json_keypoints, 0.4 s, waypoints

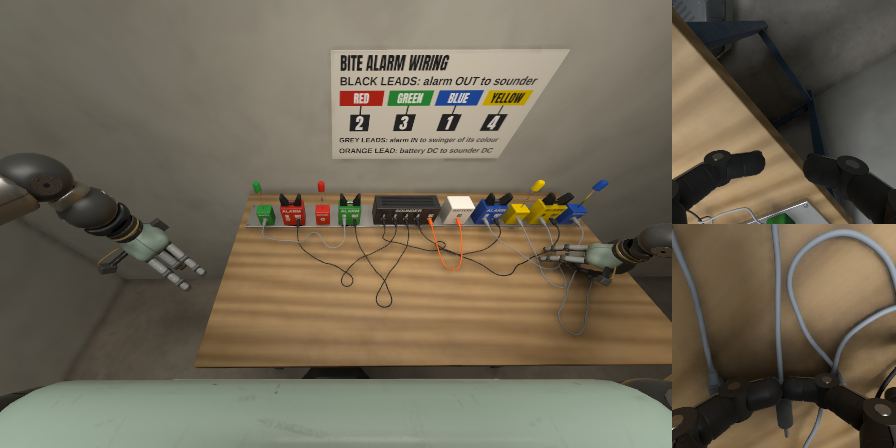R 454 -758 15, 19 -6 -98, 60 79 6, 0, tips 0 -11 129, 23 89 139, 0 6 131, -23 85 142. L 429 425 127, 8 -13 -99, 63 77 -5, 25, tips 0 22 129, 23 -103 129, 0 -20 131, -23 -102 129. Base. Head 0 52. Camera 130 -1 663, 62 0 -79, 0 -100 0
{"right": {"points": [431.4, -749.8, 133.1, 447.7, -765.5, 14.9, 459.8, -749.6, 16.1], "thumb": [0.0, -10.6, 129.0], "index": [23.0, 88.8, 138.9], "middle": [0.0, 6.0, 131.1], "ring": [-23.0, 84.5, 141.8]}, "left": {"points": [418.5, 439.9, 245.5, 442.7, 441.9, 125.9, 414.3, 407.3, 128.0], "thumb": [0.0, 22.1, 128.9], "index": [23.0, -102.5, 129.1], "middle": [0.0, -20.4, 130.8], "ring": [-23.0, -102.2, 129.4]}, "base": [0.0, 0.0, 0.000], "head": [-0.002, 0.903]}

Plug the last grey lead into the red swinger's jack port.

{"right": {"points": [409.1, -721.2, 197.7, 425.8, -735.5, 79.3, 437.4, -719.2, 80.6], "thumb": [0.0, -2.3, 123.9], "index": [23.0, 80.6, 144.0], "middle": [0.0, -7.9, 122.1], "ring": [-23.0, 79.6, 144.5]}, "left": {"points": [417.5, 440.0, 246.1, 441.9, 441.8, 126.5, 413.5, 407.2, 128.6], "thumb": [0.0, 22.4, 129.3], "index": [23.0, -102.4, 129.1], "middle": [0.0, -20.3, 130.9], "ring": [-23.0, -102.4, 129.2]}, "base": [0.2, 0.0, 0.000], "head": [-0.004, 0.904]}
